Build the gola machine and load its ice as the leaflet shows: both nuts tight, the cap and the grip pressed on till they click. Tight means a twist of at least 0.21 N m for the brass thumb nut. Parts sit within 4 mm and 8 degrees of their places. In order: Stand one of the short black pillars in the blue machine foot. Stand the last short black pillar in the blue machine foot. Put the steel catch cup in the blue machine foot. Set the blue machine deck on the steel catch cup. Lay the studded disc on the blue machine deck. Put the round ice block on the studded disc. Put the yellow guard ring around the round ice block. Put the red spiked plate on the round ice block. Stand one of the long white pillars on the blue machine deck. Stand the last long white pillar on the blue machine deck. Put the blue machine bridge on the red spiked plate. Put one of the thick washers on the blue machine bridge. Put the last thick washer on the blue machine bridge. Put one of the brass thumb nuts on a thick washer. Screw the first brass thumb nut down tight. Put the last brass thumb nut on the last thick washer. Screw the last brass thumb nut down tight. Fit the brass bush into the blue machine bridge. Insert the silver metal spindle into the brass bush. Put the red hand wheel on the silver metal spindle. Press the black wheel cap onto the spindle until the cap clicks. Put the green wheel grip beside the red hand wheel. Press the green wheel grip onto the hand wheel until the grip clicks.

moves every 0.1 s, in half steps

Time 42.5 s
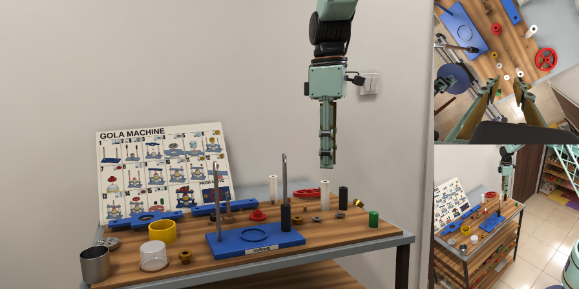C510 R571552463499600498543503590044e574396374

R560558549505504498500
R547546539
R537538529
R525526521
R516514513
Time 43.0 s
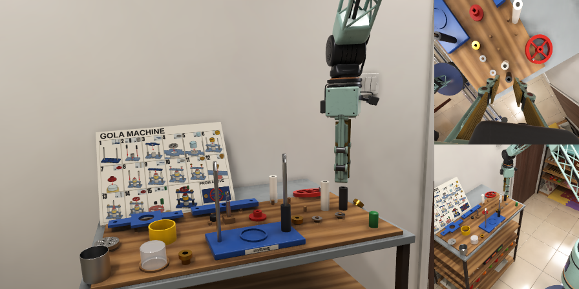C510 R585566474499600499545502589044e581408383

R506504506
hold
hold
R500500500501500498500
hold
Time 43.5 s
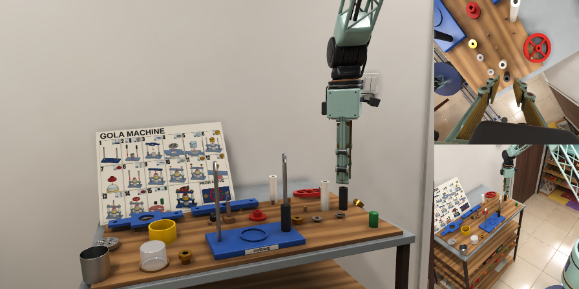C510 R586567474500600500545500589044e581408383

hold
R500510500
R500522500
R500538500
R500546500
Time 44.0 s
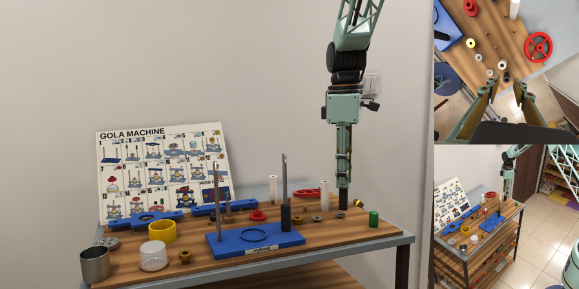C510 R586570474500600500545500589044e581410385

R500546500
R499536502
R500522500
R500514500
hold
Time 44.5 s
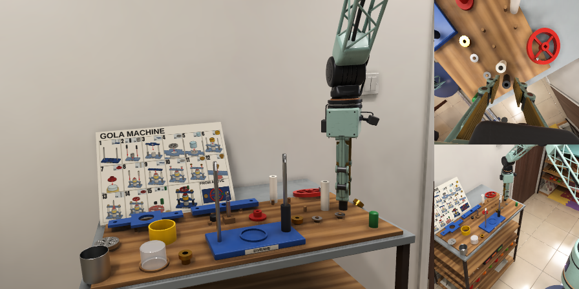C510 R586580474500600500545500589044e581415388

hold
hold
R500500500500500500471
hold
hold
hold
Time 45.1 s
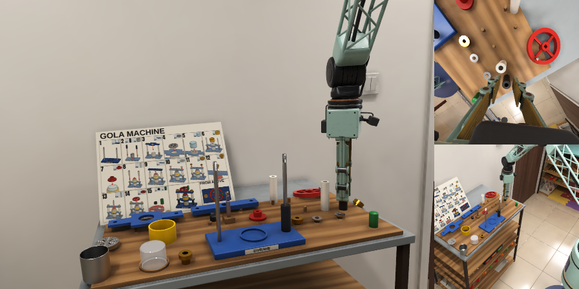C510 R586580474500600500545500589032e581415388

hold
hold
hold
hold
R500484500500500500490
R500464500
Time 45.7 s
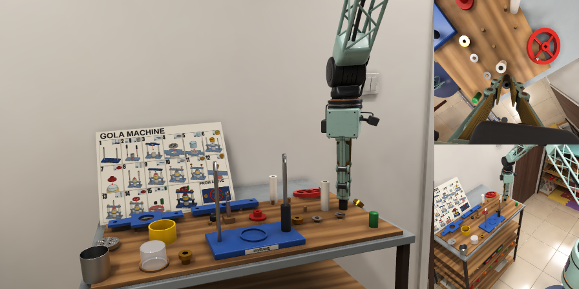C510 R586580474500600500545500589023e581415387

R498436499
R496422498
R492416493
R486422492
R478432490
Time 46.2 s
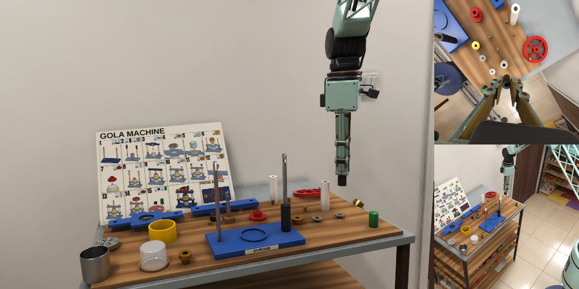C510 R584559474500600501545499589022e580403379

R470438484
R461446479
R452450476
R441460470
R432464465
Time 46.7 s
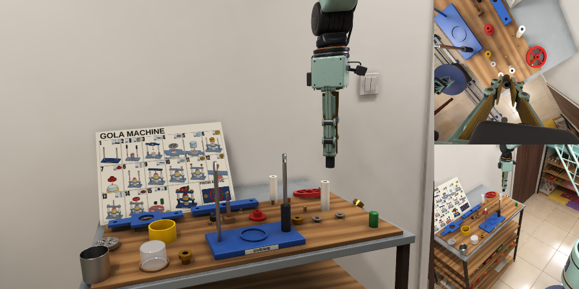C510 R573545468500600501545499589022e573392371

R417468457
R402466451
R394468444
R392468443
R391466445
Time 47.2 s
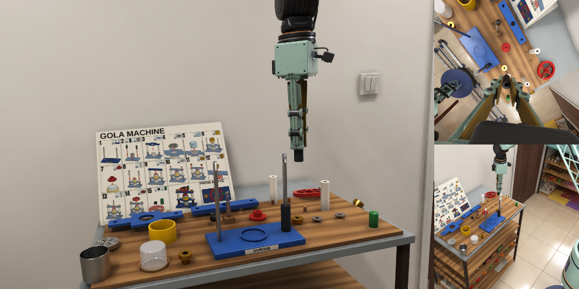C510 R547536455501600501545498589022e559382359

R389466444
R389468444
R389468444
R390466442
R392468443
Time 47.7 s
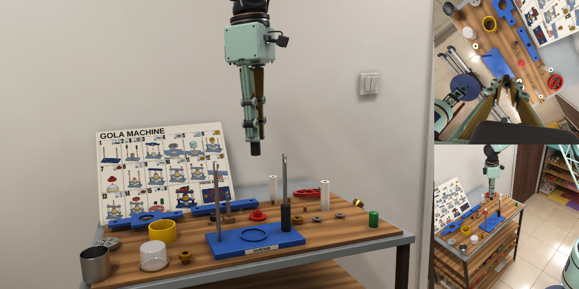C510 R520528441501600501545499589022e544374347

R398470449
R409474455
R423480462
R439488469
R459504480
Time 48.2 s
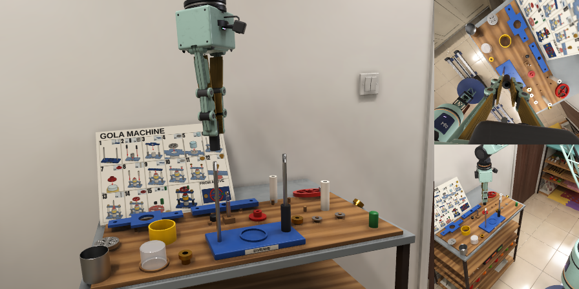C510 R494521428501600501545499589022e534371338

R476518489
R490524497
R498520499
R500510500
hold
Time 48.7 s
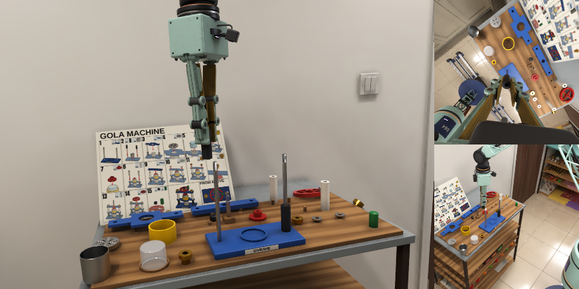C510 R491525427500600500545500589022e532373340

hold
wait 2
R503500499
R505502498
R508502498
R510500499
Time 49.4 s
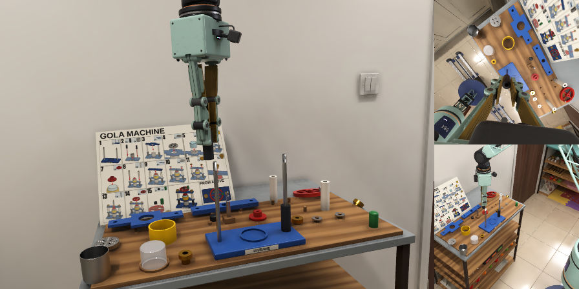C510 R492526427500600500545500589022e532372340

R511500497
R511500497
R510502499
R508504498
R506506497
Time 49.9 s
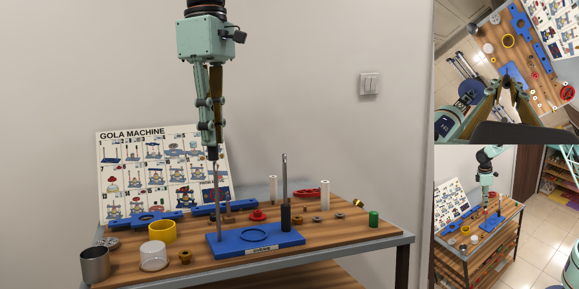C510 R495527426500600500545500589022e534372339

R504508497
R503508499
R502510501
R500508500
hold
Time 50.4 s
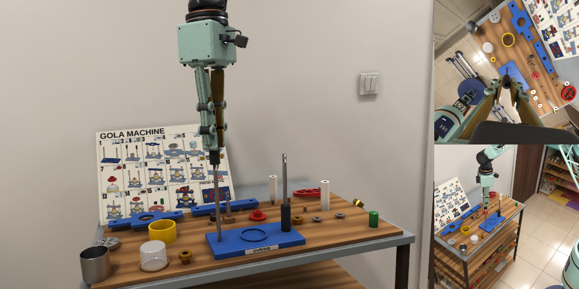C510 R495529426500600500545500589022e533372340

hold
R500500500
hold
R500504500
R500518500
R500536500
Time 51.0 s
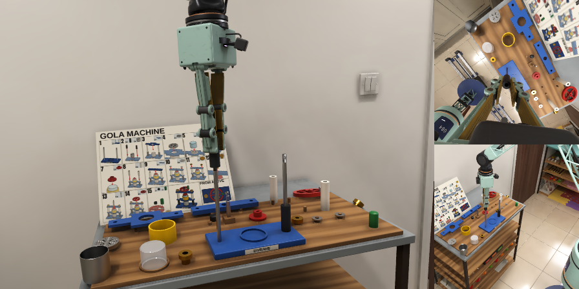C510 R495531426500600500545500589022e533373341

R500560500
R500574500
R500584500
R500584500
R500584500
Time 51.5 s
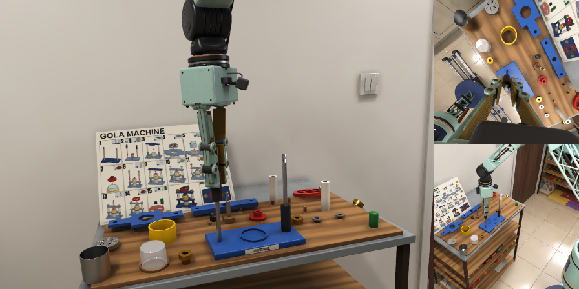C510 R495550426500600499545501589022e529382351

R500582500
R500582500
R500576500
R500564500
R500550500
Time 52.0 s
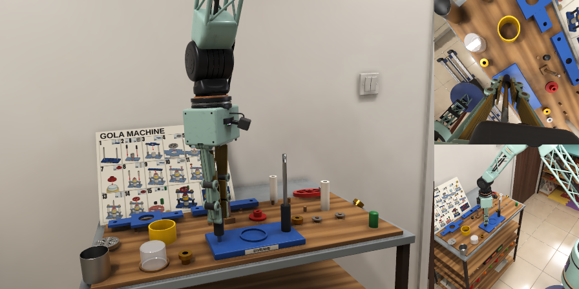C510 R495572426500600499545501589022e524393361

R500532500
R500520500
R500508500
hold
hold
R500500500
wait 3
R500500500500500500513
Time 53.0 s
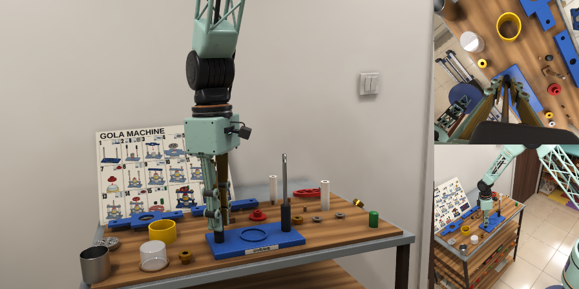C510 R495576426500600500545500589022e523396363

hold
hold
hold
hold
hold
R500484500
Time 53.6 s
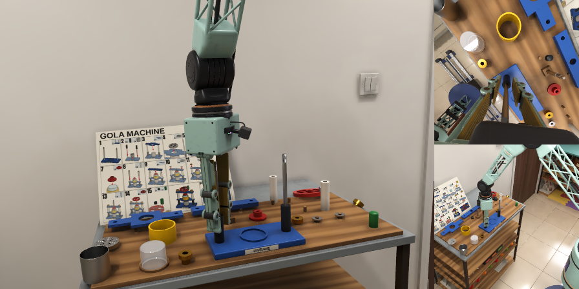C510 R495576426500600500545500589036e523396363

R500462500500500500540
R501428498500500500540
R500400500500500500540
R500382500500498500534
R500380500
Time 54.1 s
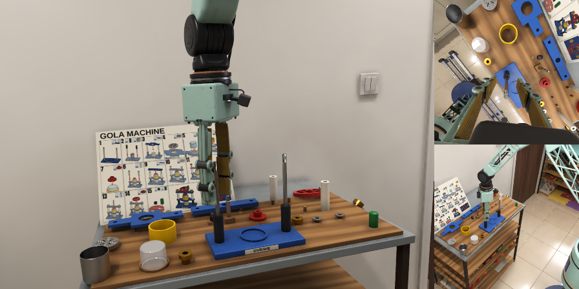C510 R495555426499600501545499590072e528383352

R499392502498498499500
R497406501496496498500
R492424498
R484438496498498499500
R475454491498498499500
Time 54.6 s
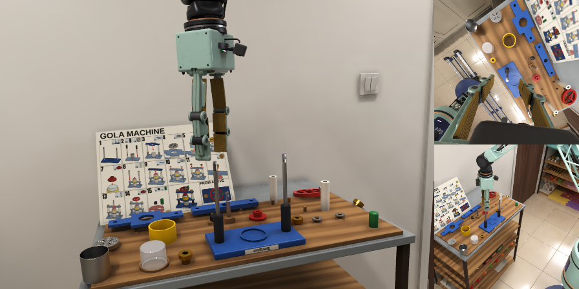C510 R494533425500600501543499591077e532373340

R468470487498498499500
R459490484498498499500
R451506480
R444526478500498500500
R436542476499496502500
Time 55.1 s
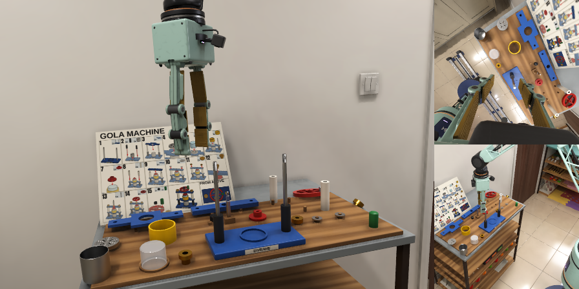C510 R484528421500600500541499591077e526373338

R421560470499496502500
R410570464499496502500
R403576461500494500500
R405576462501494503500
R404576463501496503500
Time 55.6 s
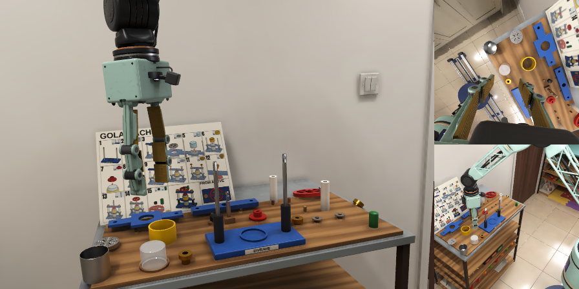C510 R458548412502600500537500593077e508384341

R406576464501496503500
R411570467
R421562468502496505500
R436548474
R451538480
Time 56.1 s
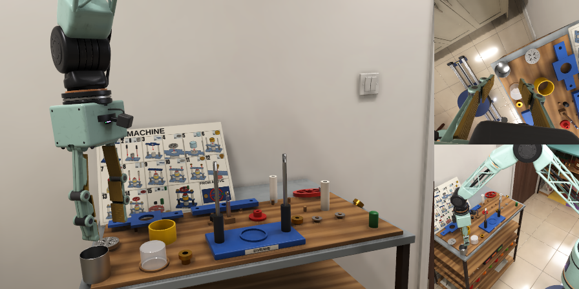C510 R436566403502600500534500594077e490397342

R468524487
R481516494
R492506498
hold
hold
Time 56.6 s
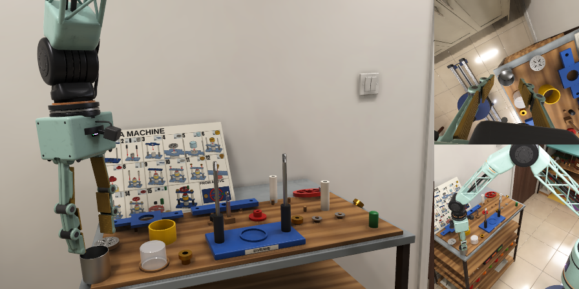C510 R431569402500600500534500594077e487399342

hold
hold
R498514499
R498532499
R497544501
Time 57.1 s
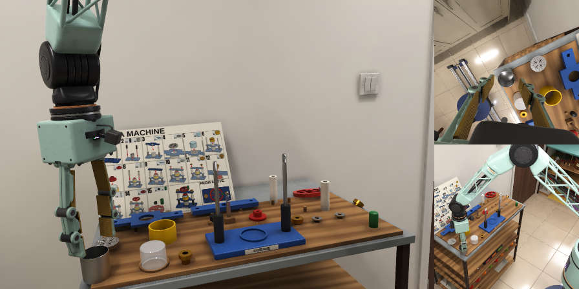C510 R431573402500600500534500594077e486401343

R500544500
R500534500
R500522500
hold
R500502500
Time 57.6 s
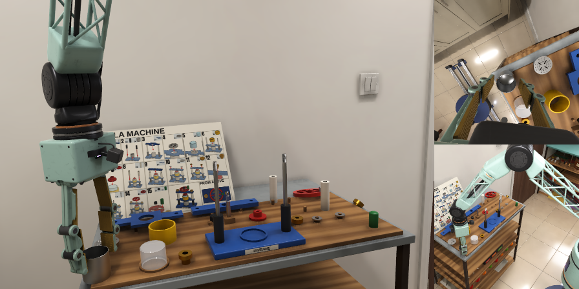C510 R431580402500600500534500594077e483406346

R500500500500498500500
R500502500500498500471
R500502500500500500500
hold
hold
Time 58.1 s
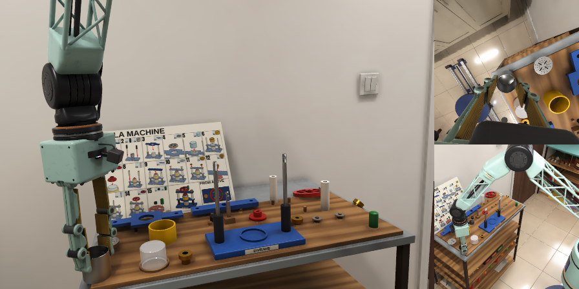C510 R431580402500600500533500594056e483406346

hold
hold
hold
R500498500500500500490
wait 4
R500500500
hold
hold
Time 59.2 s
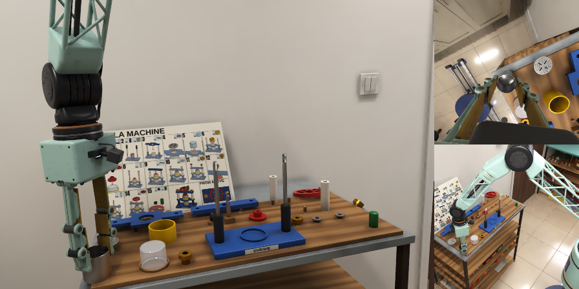C510 R431580402500600500533500594055e483406346

hold
R500484500
R503464499
R510444499
R516438500
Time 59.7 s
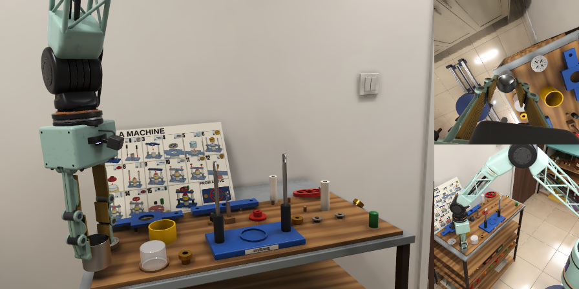C510 R432574402499600501533500594055e486401344

R528440499498498499500
R538448498
R549460497
R559470496499498497500
R568480496499496497500
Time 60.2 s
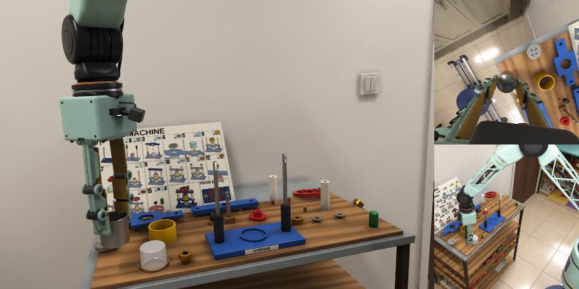C510 R445561401499600501531500595055e496390339

R580488496
R597494494498496499500
R611496492
R617498494499496497500
R615498494497496496500
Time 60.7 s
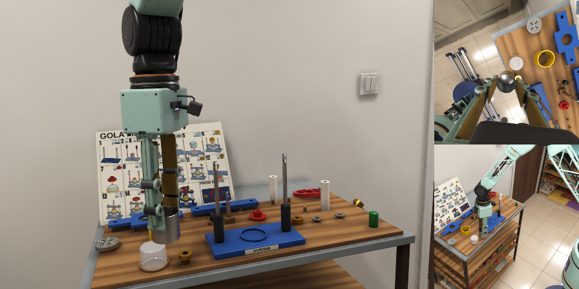C510 R473559399498600501528500596055e512381339

R602498497498496495500
R589498503
R580500512498498495500
R574500522497496496500
R567500532
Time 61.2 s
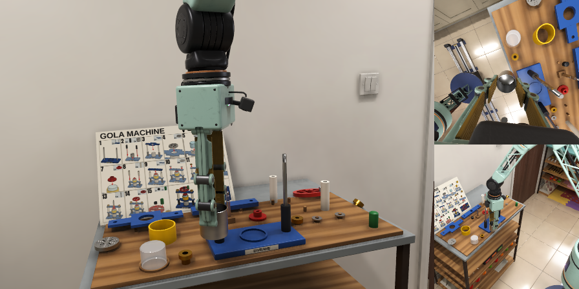C510 R496559401499600500525501597055e525377342

R559500539499498497500
R552500547502498496500
R545500554502498496500
R540500568
R537504575501496498500
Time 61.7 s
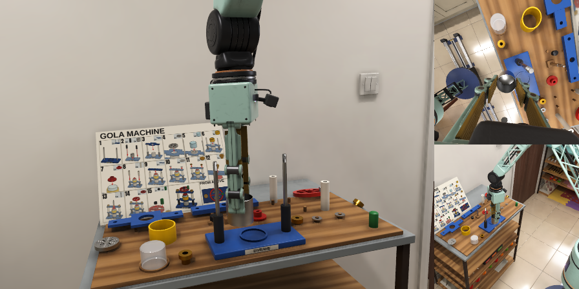C510 R509559416500600499523501597055e534379350

R531512572503496499500
R529518564
R522526551505498498500
R517534539
R512544525
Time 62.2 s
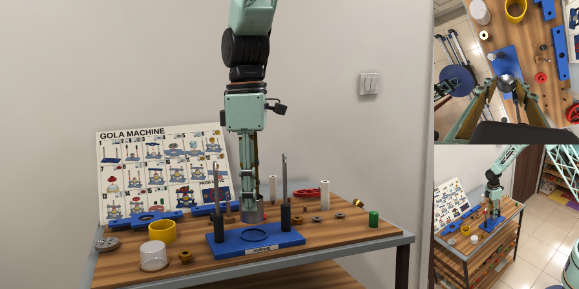C510 R515566430500600499521501598055e538388361

R506548515
R501538507
R499522502
R498508499
hold
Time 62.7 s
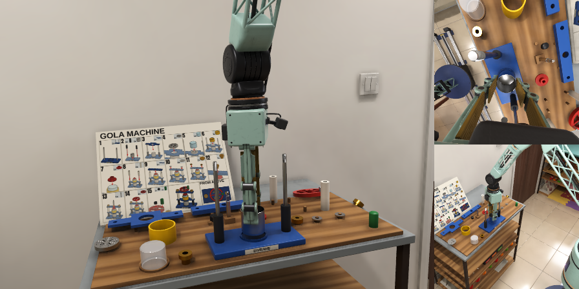C510 R516573431500600500521500598055e536393365

hold
R501500498
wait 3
R500502500
R500506500
R500510500
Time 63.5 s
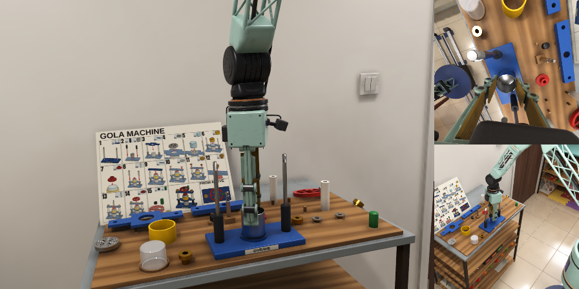C510 R516574431500600500521500598055e536393366

R500508500
R500506500
R500504500
R500504500
R500504500
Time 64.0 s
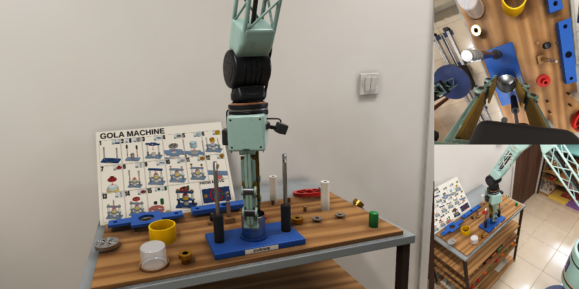C510 R516576431500600500521500598055e536394367

hold
R500502500
hold
hold
R498500499500500500514
hold
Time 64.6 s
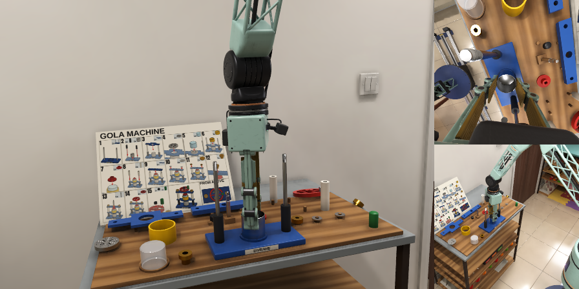C510 R516576431500600500521500598055e536395367

R500500500
hold
hold
hold
R500486500
